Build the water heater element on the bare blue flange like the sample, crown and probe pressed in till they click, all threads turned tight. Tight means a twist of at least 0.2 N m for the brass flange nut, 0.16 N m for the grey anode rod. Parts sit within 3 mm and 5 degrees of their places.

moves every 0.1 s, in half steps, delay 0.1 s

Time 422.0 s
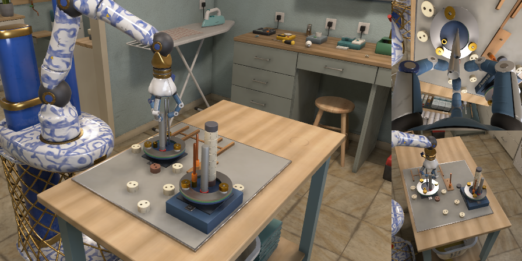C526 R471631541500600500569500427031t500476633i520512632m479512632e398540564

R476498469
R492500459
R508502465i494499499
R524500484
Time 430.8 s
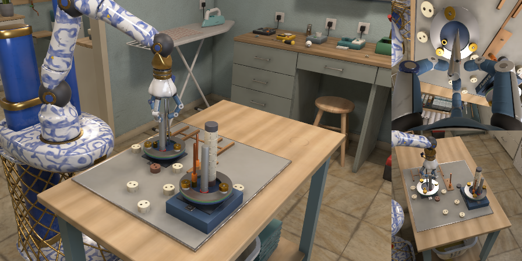C526 R471632541499600500568500427031t500476633i520512633m479512632e398540564

R477498468
R492500459
R507502464i493500498
R523500483i493499498
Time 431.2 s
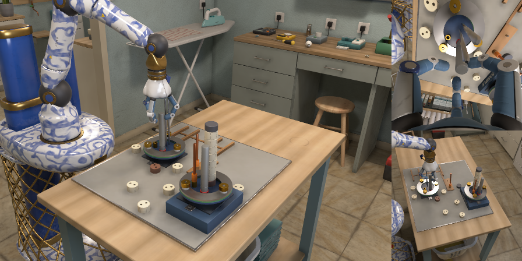C526 R467632534499600500568500427033t500477632i523513633m479512632e398540562

R529500512i498499499e523508509
R524500531
R509498542i501500500
R501498548
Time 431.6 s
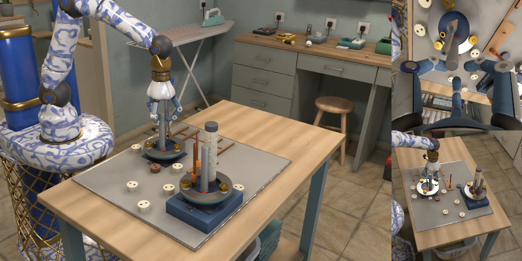C526 R470632534499600500568501427029t500479632i520511632m479512632e400541564

R490498536t500496501
R474500499
R476498467t500499500
R491500458t500501500
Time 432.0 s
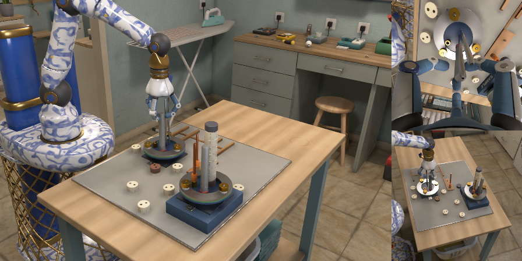C526 R468632539500600500568500427034t500476633i524512633m479512632e396540564

R509502465t500501500i493500499
R521500484i494498498
R529500512i498499499
R522500529
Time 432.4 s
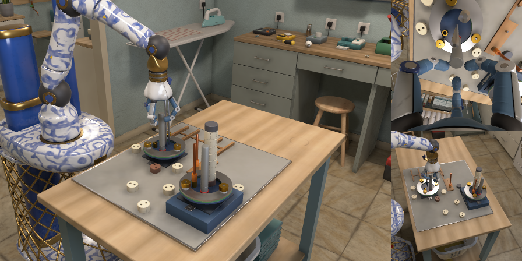C526 R470632533499600500568501426031t500477633i520512632m479512632e401541563

R507494535i501500500
R499492538
R500492531
hold
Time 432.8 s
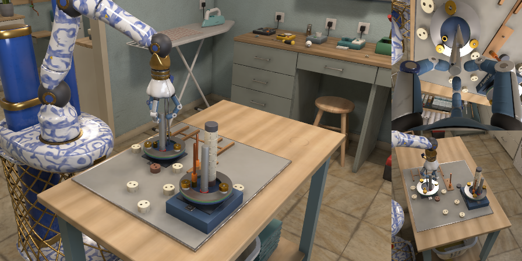C526 R471631538500600500568500427031t500477633i520512632m479512632e399540564

hold
hold
R487504500
R475506492
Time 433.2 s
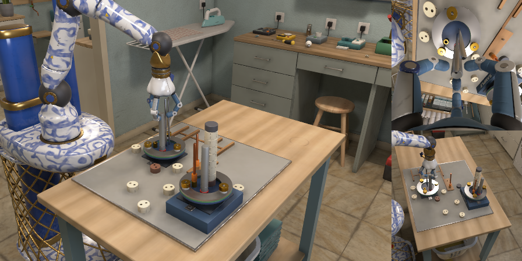C526 R470631540499600500568500427031t500477633i520512632m479512632e398540564

R481502476
R493502462500500500500
R508502465i494498499
R521500484i494498499
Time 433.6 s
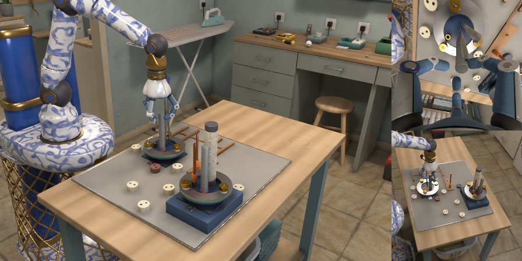C526 R467632534500600500568500427032t500477633i523513633m479512632e398540563

R529500512i498499500
R524500531
R509498539i501500500
R501498548
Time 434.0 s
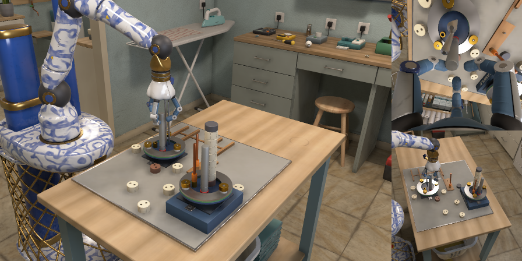C526 R471632534499600500568500427030t500477632i519511633m479512632e401541563

R490498536t500497501
R473500495
R474498465
R491500461
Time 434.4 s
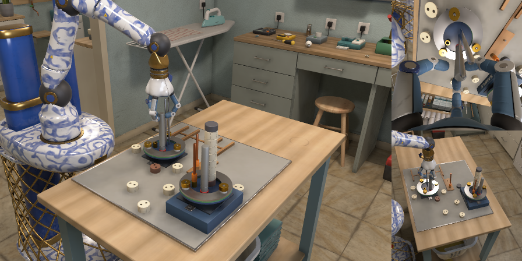C526 R468632539500600500568500427032t500476633i522512633m479512632e397540564

R509502465t500501500i493500498
R521500481i493499497
R528500510i498500499
R524500531
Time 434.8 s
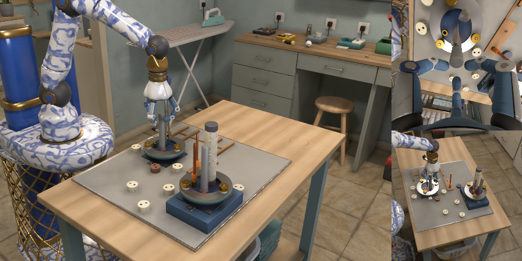C526 R470632533500600500568500427031t500477633i520512632m479512632e401541563

R510498540
R501498548t500499500
R490498536t500497500
R474500497t500499500
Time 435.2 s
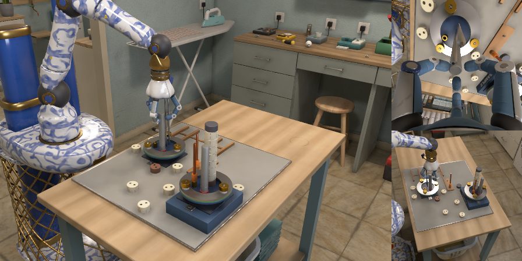C526 R471632539500600500568500427030t500477633i520512632m479512632e399540564

R474498465
R490500460
R509502465
R523500483i494498498
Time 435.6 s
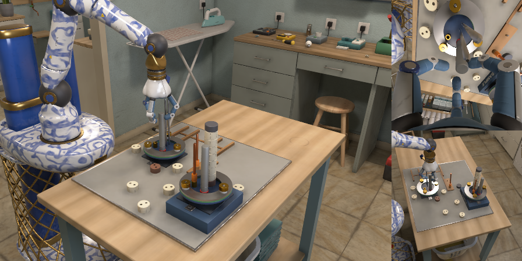C526 R467632534500600500568500427033t500476633i523513633m479512632e398540563

R529500512i498499500
R524500531i500499500
R508498541
R501498548
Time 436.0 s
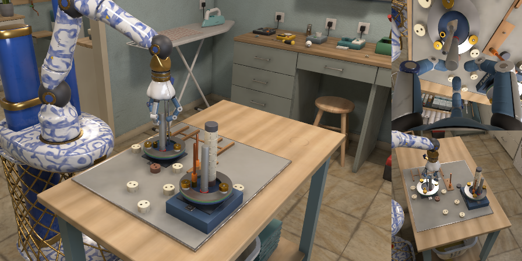C526 R470632534499600500568500427030t500478632i520512632m479512632e400541563

R490498534
R471500494
R476498467
R491500461
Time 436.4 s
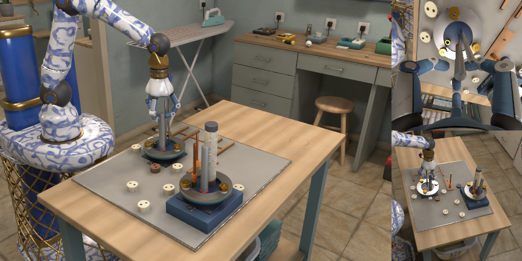C526 R468632539500600500568500427032t500477633i522512633m479512632e396540564

R509502465i493500498
R523500483i493499498
R528500510i498500499
R522500529
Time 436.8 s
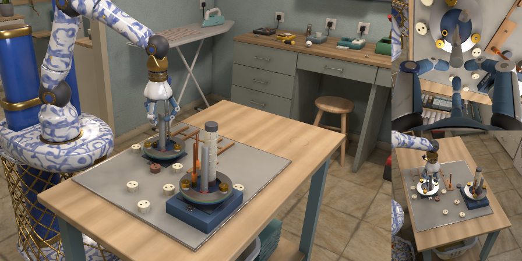C526 R470632533500600500568500427031t500476633i520512632m479512632e401541563

R508498541i501500500
R501498548
R490498534
R472500492
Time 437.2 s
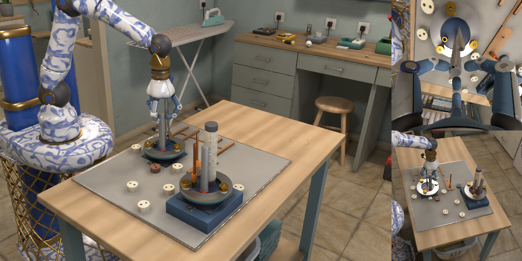C526 R471632541500600500568500427031t500477633i520512632m479512632e398540564

R476498467
R491500461
R509502465i493499498
R523500483i494498498
